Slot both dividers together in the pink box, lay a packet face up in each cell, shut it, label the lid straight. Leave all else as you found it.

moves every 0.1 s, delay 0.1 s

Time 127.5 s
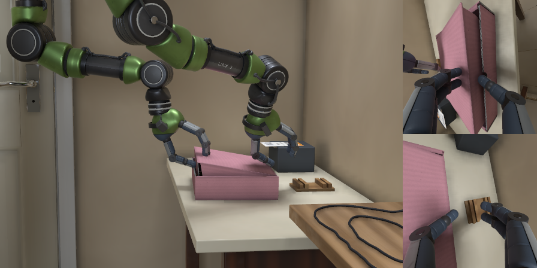C508 R554570637547578540586449499040t500470645i512527647m488527646e472488575 L502571636569571484431571516029t500523646i512477646m488478647e393500657

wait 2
Rt500495501
hold
L499500499
L494501499i500502500
Rt500495501 L491504499m500500499
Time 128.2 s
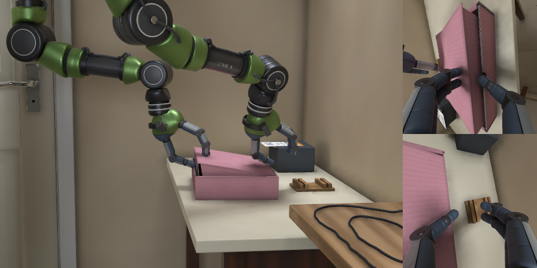C508 R554570637547578540586449499040t500470646i512527647m488527646e472488575 L502571636569571484431571516029t500524646i512477647m488478647e393500657

L492509500t500497499
L494513502
Rt500496501 L495516503t500500499i500504500m500502500
L496517504t500503501m500502500
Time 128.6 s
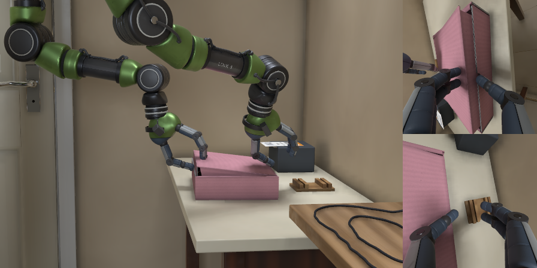C508 R554570637547578540586449499040t500470646i512527647m488527646e472488575 L500573636570570484432571516025t500519644i512476647m488477646e391499657

L497519505i500505499
L498518506t500511504i500506498m500503499
L499517505t500514505i500508498
L500514505t500517507m500506499
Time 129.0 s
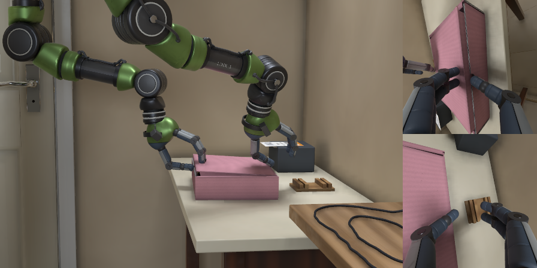C508 R554570637548578540586448499039t500471646i512527647m488527646e472488575 L499576636570569484432572515018t500509640i512473648m488474647e391499657

Rt500496500 Lt500520508i500511497m500508499
Lt500522509i500512497m500509499
Lt500525509i500514496m500510498
Lt500527509i500514496m500511498
Rt500495500 Lt500529509i500514496m500511498
Lt500531509i500515496m500511497
Lt500534509m500512497
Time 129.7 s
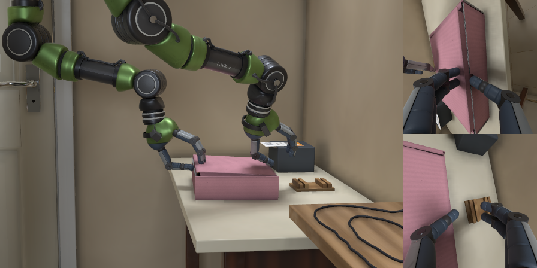C508 R554570637548578540586448499039t500471646i512527647m488527646e472488575 L499576636570569484433572515017t500509640i512475647m488475647e391499657

Lt500536509i500514496
Lt500538508i500514496
Lt500539507m500510497
Lt500540506
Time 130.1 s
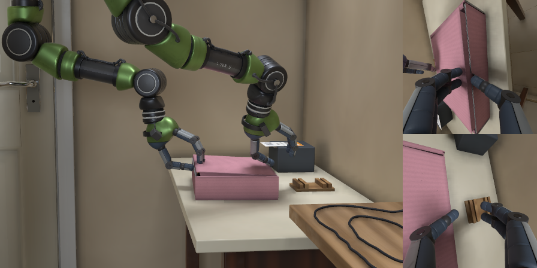C508 R554570637548578540585448499039t500471645i512527647m488527646e472488575 L499575636571569484433572515015t500511642i512478646m488479647e390499657

Lt500542506
Lt500542506m500506498
Lt500542506i500509497
Lt500542505i500508497m500504499
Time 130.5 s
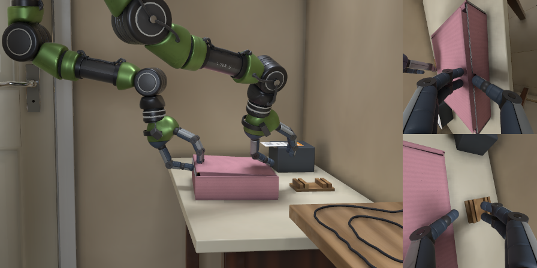C508 R554570637548578540585448499039t500471645i512527647m488527646e472488575 L499575636571569484433572515014t500513642i512481646m488482646e391499657

Li500507497
R499497500 L499513505i500507498m500503500
R499488500 L499504505t500543505i500506498m500502499
R497481495500498501500 L496494510i500504499m500501500
R494477488500494501500t500500501 L492485518501498500500i500501500m500497500
R486480474500489501500t500503500 L489479530501496498500t500535503i500494502m500495501
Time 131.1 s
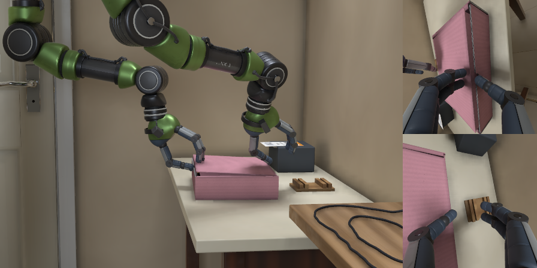C508 R554567636547578541586449499043t500467646i512527647m488527646e470489574 L500573637570569484432572515018t500520644i512486644m488484645e390500657

R478484460500483500500t500504500 L490477542502494495500i500493502m500495501
R474488453500481500500 L500477551501493494500t500522500i500493502
R476492455500482500500 L515481554501492493500t500504500
R483495467500487500500 L529488553500492493500t500477499
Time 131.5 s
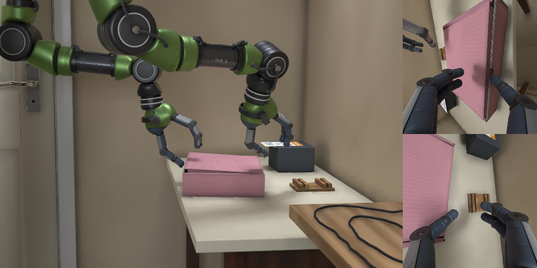C508 R548561626539579548585449513040t500470646i512527647m488527646e463494567 L498566649573567488434574513056t500552647i512480646m488479646e383499657

R491499481 L539496551500491493500t500471499
L544501549499491493500t500473497
L545505548499491493500t500486498
L544508547499492492500t500495499
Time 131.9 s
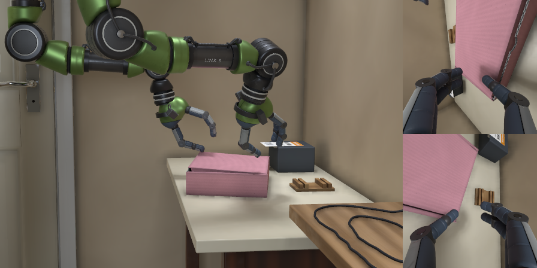C508 R543560617534579552583449523040t500470646i512527647m488527646e459495563 L510563666579561495439579506032t500528646i512478647m488478646e392500656

R498499500 L543510547499492491500
L543511546500492490500
L543512546500492490500
L542512544500492490500
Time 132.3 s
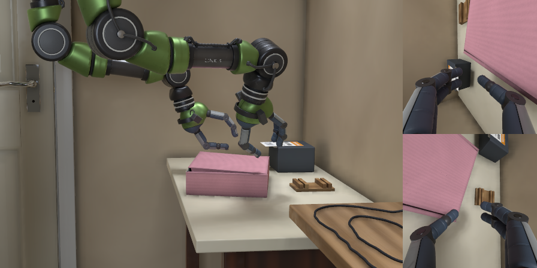C508 R543560617534579552583449523040t500470646i512527647m488527646e459495563 L525566682585553502447585499027t500523645i512478647m488478646e406499660

L540512541500493491500
L531509532501495493500
L517504519
L506501507
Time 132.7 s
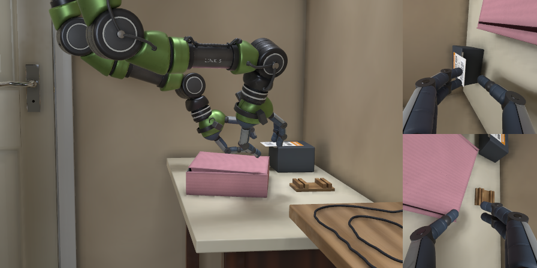C508 R543560618534579552583450523040t500470646i512527647m488527646e459495563 L540570696590543508457590495027t500523645i512478647m488478646e422495666

hold
L499499500
hold
hold
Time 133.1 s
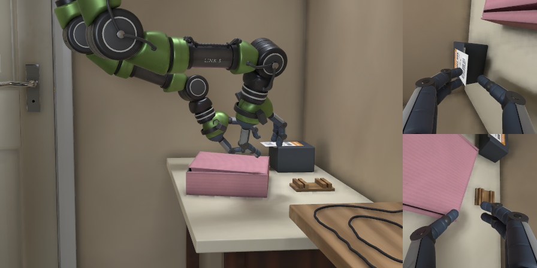C508 R543560617534579552583449523040t500470646i512527647m488527646e458495563 L541571698590542510458591496027t500523645i512478647m488478646e424494667

R488501511500501500500
R476502522500503500500
R463503532500505500500
R458503536500506500500
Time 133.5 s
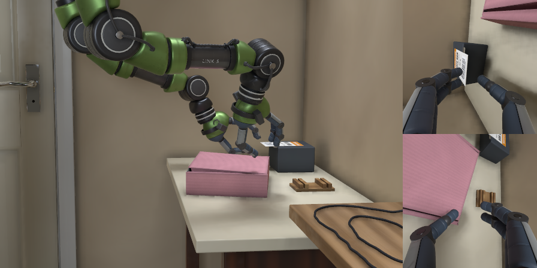C508 R539561622534579551584450521040t500470646i512527647m488527646e454496563 L542571698590542510458591496027t500523645i512478647m488478646e424494668

R456503538500506500500
R456504539500506500500
R455504539500506500500
R456504539501506500500
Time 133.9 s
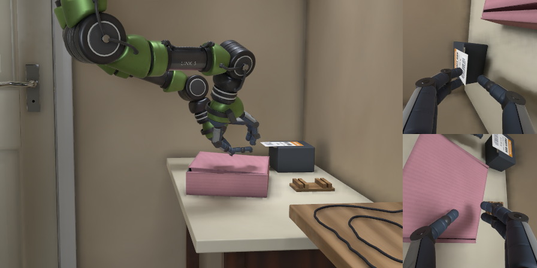C508 R527562633538579548585450516040t500470646i512527647m488527646e448498563 L541571698590542510458591496027t500523645i512478647m488478646e424494668

R459505535501505500500
R465506530501504500500
R476508520
R486511511
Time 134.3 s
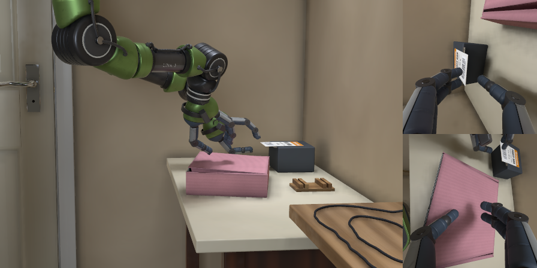C508 R513564646541579546586449510040t500470646i512527647m488527646e443498563 L541571698590542510458591496027t500523645i512478647m488478646e424494668

R495513504
R498513500
R499509499
R499505499500501500500
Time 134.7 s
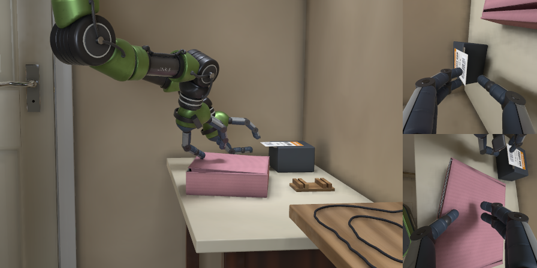C508 R510568649541579546586450510039t500471646i512527647m488527646e443498564 L541571698590542510458591496027t500523645i512478647m488478646e424494668

Rt500499500
hold
R500500499
hold
Rt500498500
R500502499
R500506499
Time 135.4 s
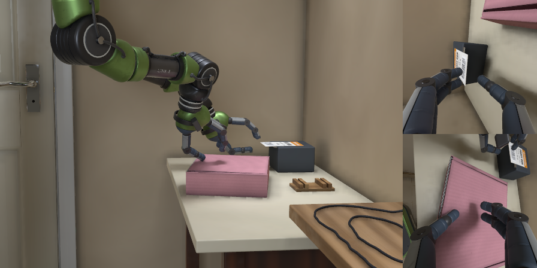C508 R510569649542579545586450509039t500472645i512527647m488527646e443498564 L541571698590542510458591496027t500523645i512478647m488478646e425494668

R499507499
R499506499
hold
Rt500498501
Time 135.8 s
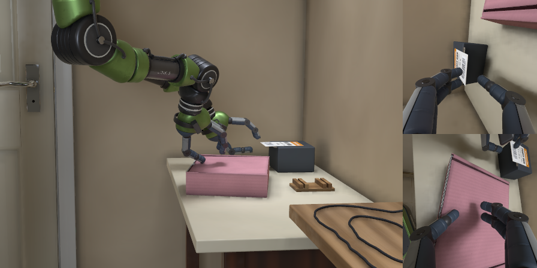C508 R510571648542579545586450509039t500472645i512527647m488527646e443498564 L541571698590542510458591496027t500523645i512478647m488478646e425494668

Rt500497501
hold
Rt500496501 L501499499
L506501500
L513502501499499500500
Rt500495501 L517502502
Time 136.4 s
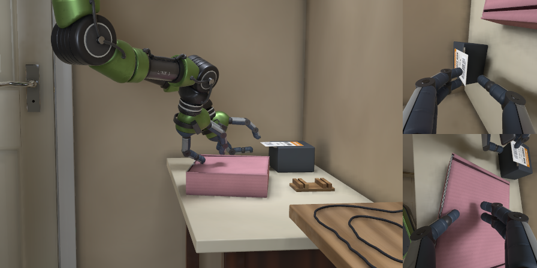C508 R510571648541579545586450509038t500472645i512527647m488527646e443498564 L542571698590542510458591496027t500523645i512478647m488478646e425494668

L519501502
L518501502500500501500
L516500501
Rt500495501 L511500501
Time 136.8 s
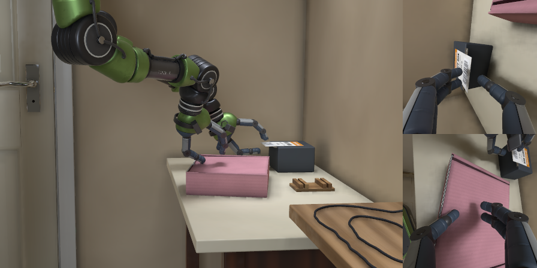C508 R510571648541579545586450509039t500472645i512527647m488527646e443498564 L548572699590542510458591495027t500523645i512478647m488478646e433490670

hold
hold
Rt500494502 Lt500496500i500504500m500503500
Li500505500m500504500
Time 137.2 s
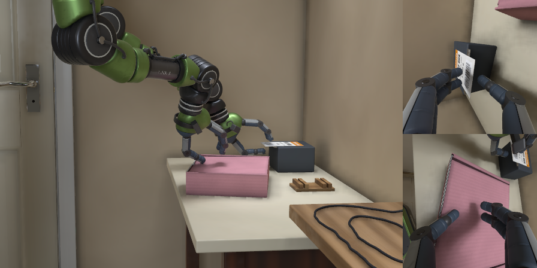C508 R510571648541579545586450509039t500472645i512527647m488527646e443498564 L551572700590543510458590495027t500523645i512478647m488478646e438488671

Lt500495500i500505500m500504500
Lt500495500i500505500m500504500
Lt500496500i500505500m500504500
Rt500494501 Lt500495500i500505500m500504500
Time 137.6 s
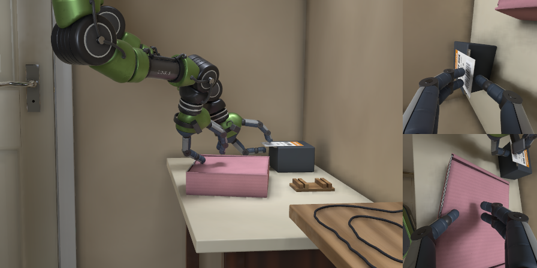C508 R510570648541579545586450509039t500471646i512527647m488527646e443498564 L551572700590543510458590495017t500517645i512483647m488482646e438488671

Lt500495500i500505500m500504500
Lt500495500i500505500m500504500
Lt500495500i500506500m500504500
Lt500495500i500506500m500504500
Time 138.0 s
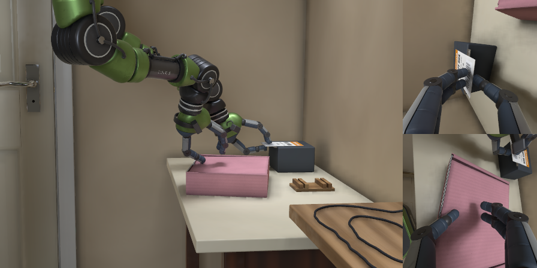C508 R510570648541579545586450509039t500471646i512527647m488527646e443498564 L551572700590543510458590495007t500512645i512489647m488487646e438488671

Lt500495500i500506499m500504500
Rt500493501 Li500501499m500505500
Lt500499500m500505500
Lt500496498i500505498m500502499
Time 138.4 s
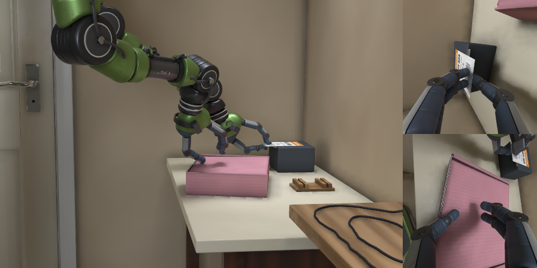C508 R510570648541579545586450509039t500471646i512527647m488527646e443498564 L551572700590543510458590495001t500509646i512491648m488491647e437488671

Rt500493500 Lt500491496i500509497m500505498
Lt500486493i500512495m500508495
Lt500486493i500512495m500509496
Lm500509496
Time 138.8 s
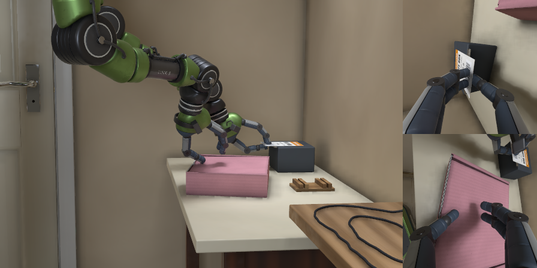C508 R510570648542579545586450509039t500471645i512527647m488527646e443498564 L551572700590542510458591495000t500508646i512492647m488492646e437488671

L498499499t500488494
L494495499
Rt500493502 L490491498
L486487498
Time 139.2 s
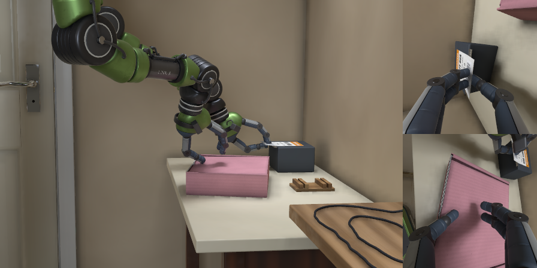C508 R510570649542579545586450509040t500471645i512527647m488527646e443498564 L551571700590542510458591495000t500506645i512493647m488492646e437488671

Rt500494502 L483484497t500490495i500512495m500509496
L485478498
L485474498
L485470498
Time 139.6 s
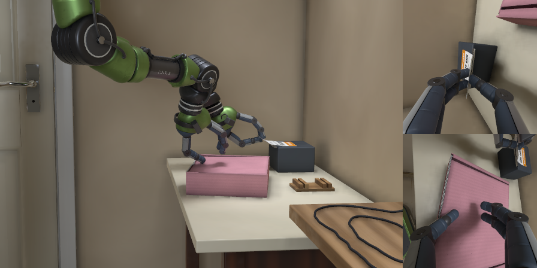C508 R510570648542579545586450509039t500471646i512527647m488527646e443498564 L546566699590543510457590495000t500505644i512493647m488492646e428492668

L485469498
L485468498
L486470498
L490479498
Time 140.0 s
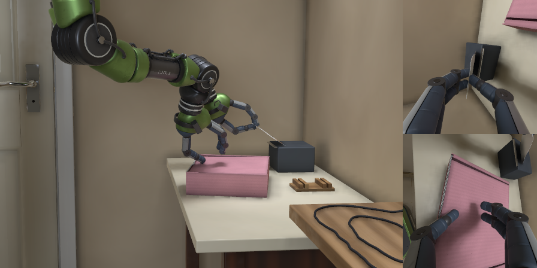C508 R510570648541579545586450509039t500471646i512527647m488527646e443498564 L541556699590543510457590495000t500505644i512493647m488492646e419496666

Rt500493501
hold
hold
hold
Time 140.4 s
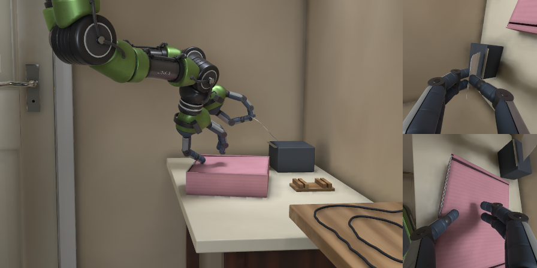C508 R510570648542579545586450509039t500471646i512527647m488527646e443498564 L539551698590543510457590495000t500505644i512493647m488492646e416497665

R499493499
R500484498 L498498497
R503475494 L493495485501502498500t500491496m500510495
R509471487501499499500t500503499 L486492470502505497500
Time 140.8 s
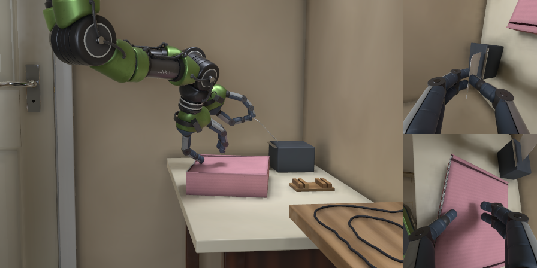C508 R510569648541579545586450509044t500466646i512527647m488527646e443498564 L539551698590543510458590495000t500505644i512493647m488492646e416497665

R519471474t500505499 L480492457503507496500
R528472462502499499500t500505499 L477493449503507497500
R536474453t500503500 L476497447502507500500
R539476450t500502500 L476501446501507502500
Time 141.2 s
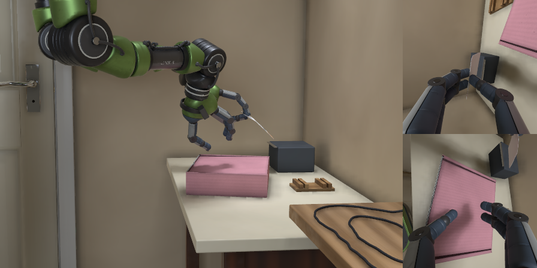C508 R515559641542578546586449509041t500469646i512527647m488527646e442499561 L533549686592539505460592500000t500505644i512493647m488492646e407499660

R542477450 L477504447499507504500
R542481453499500500500 L478506446498507505500
R538496463495500503500 L478507446498507504500
R532512478492501505500 L479508447499508502500
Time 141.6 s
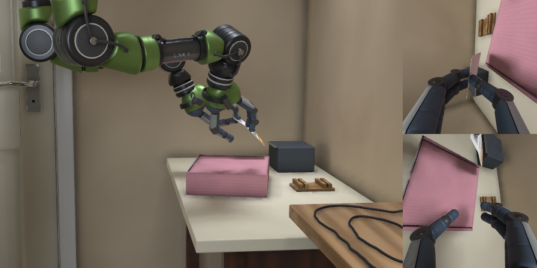C508 R529552625541578547586449509040t500471646i512527647m488527646e445499560 L526550668590543499457590503000t500505644i512493647m488492646e398499657

R523524497496502502500 L480510450499508499500
R516526512501501498500 L481511455499507497500
R508519513504501496500 L486508469499505497500
R503509509
